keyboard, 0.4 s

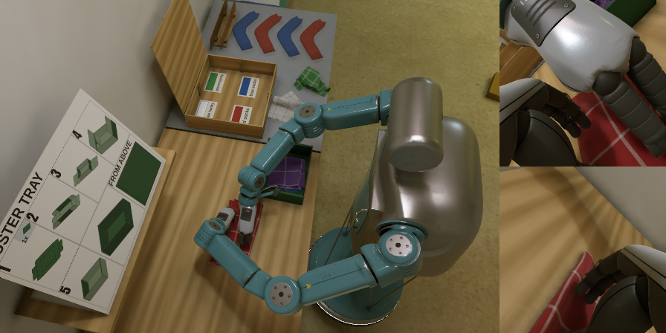R -9 1220 475, 0 100 -1, -26 -1 -97, 46, tips 15 16 124, 21 78 125, 4 78 125. L -78 1220 494, 1 100 2, -26 2 -96, 46, tips 15 -16 124, 22 -77 125, 4 -77 125. Base. Camera 1256, 0 85 52, 100 0 0

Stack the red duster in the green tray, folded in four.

R> f5 x1 L> f6
